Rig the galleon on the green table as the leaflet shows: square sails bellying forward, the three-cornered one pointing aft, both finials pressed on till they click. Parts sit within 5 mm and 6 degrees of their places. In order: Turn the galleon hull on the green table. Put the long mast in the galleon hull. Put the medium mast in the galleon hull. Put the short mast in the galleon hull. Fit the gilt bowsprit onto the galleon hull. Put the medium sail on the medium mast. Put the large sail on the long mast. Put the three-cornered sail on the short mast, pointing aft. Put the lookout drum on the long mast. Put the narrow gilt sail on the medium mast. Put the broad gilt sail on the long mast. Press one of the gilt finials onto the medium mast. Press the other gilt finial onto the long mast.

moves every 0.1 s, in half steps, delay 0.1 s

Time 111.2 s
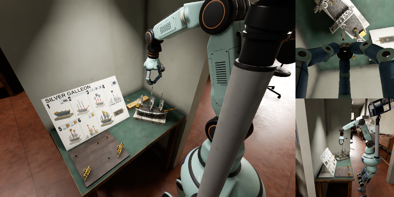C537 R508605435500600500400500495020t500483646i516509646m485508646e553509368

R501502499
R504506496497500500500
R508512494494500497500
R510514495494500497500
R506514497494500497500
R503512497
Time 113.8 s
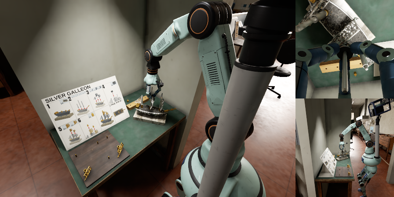C537 R509629433502600496400502495020t500482646i516509646m485508646e547515377

Rt500497500i503501500m497502500
Rt500496500i504502500m497502500
hold
Ri501501500m498502500
Rt500498500i501501500m498501500
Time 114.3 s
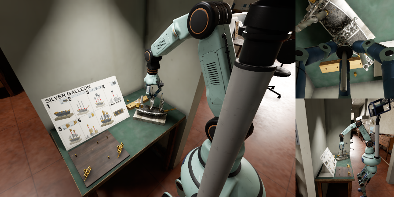C537 R509629433502600495400502495030t500477646i520511646m480511646e547515377

hold
Rm499501500
R500494500
R500476500
R500454500
R500440500
R500436500
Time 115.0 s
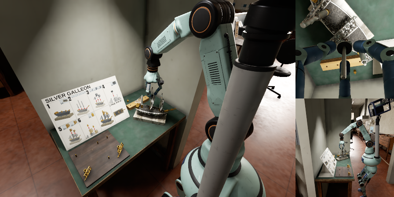C537 R509624433502600496400502495031t500476646i521512646m480512646e548513375

R500436500
R499438499
R493448488
R482458472500502500500
R466474449501504499500
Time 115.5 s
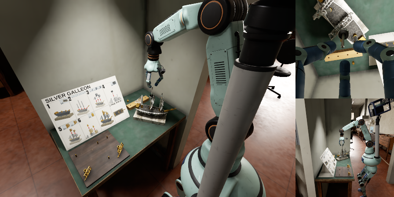C537 R509607432502600496400501495031t500476646i521512646m480512646e552510368

R449486428501506499500
R442498416500506500500
R441506414500506500500
R442514413500506500500
R442518413499506501500
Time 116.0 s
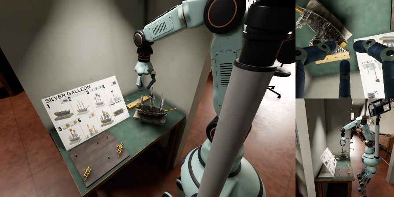C537 R494604411503600498400503501031t500476646i521512646m480512646e551507359

R441520414499506501500
R441524414500506500500
R440526414500506500500
R441528414499508501500
R442532416499508501500
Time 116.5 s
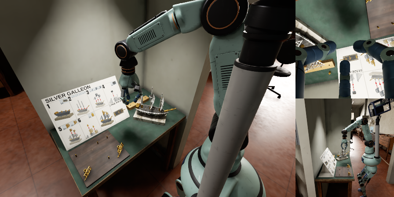C537 R479610390503600498400503506031t500476646i521512646m480512646e547508357

R443534417499506501500
R441536417499506501500
R441538417500506500500
R442542418500506500500
R445544421500506503500
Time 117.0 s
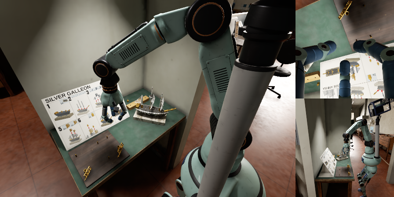C537 R461620366503600499401503513031t500476646i521512646m480512646e531513353

R445546421500506503500
R445550421499506501500
R445554424499506501500
R447558428501504501500
R451564432501504501500
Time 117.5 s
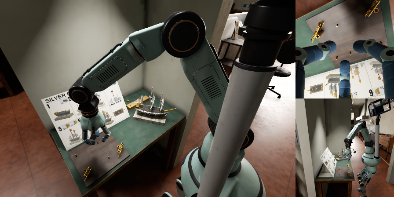C537 R447632347502600499402503518031t500476646i521512646m480512646e518521347

R454572438499506501500
R462578450499506501500
R470580464
R482568481500502503500
R493550493
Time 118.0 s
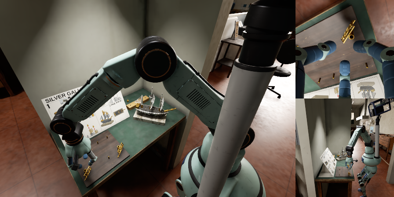C537 R436653331503600500403503522031t500476646i521512646m480512646e501537340

R497526500
hold
hold
hold
R504512498503500500500
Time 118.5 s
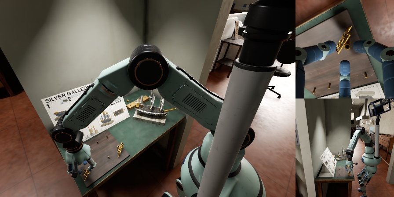C537 R435658331502600500403502523031t500476646i521512646m480512646e500539340

R507522498507498498500
R506532500
R501536501
R499532501
R499522501
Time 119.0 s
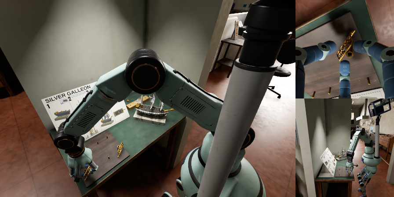C537 R436664331503600503402502522031t500476646i521512646m480512646e497542338

R500512500
R500504500
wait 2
Rt500504500i496498500m504498500
hold
Rt500504500i496498500m504497500
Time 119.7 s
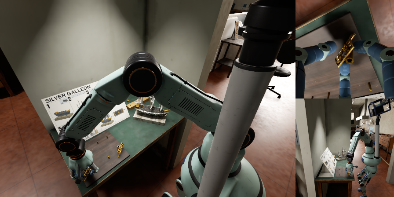C537 R436668331502600503402502522028t500478646i519511646m481511646e496544338

Rt500504500i496498500m504497500
Rt500504500i496498500m504497500
Rt500504500i496498500m504498500
Rt500504500i496498500m504498500
Rt500504500i496498500m504498500
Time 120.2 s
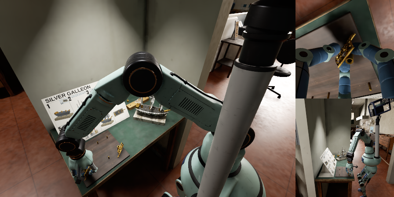C537 R436668331502600503402502522016t500484646i514508647m487508647e496544338

Rt500504500i498499500m504497500
Rt500504501i500500499m500500499
Rt500504500i500500499m500501499
Rt500505500
Rt500502499i497498499m504498499
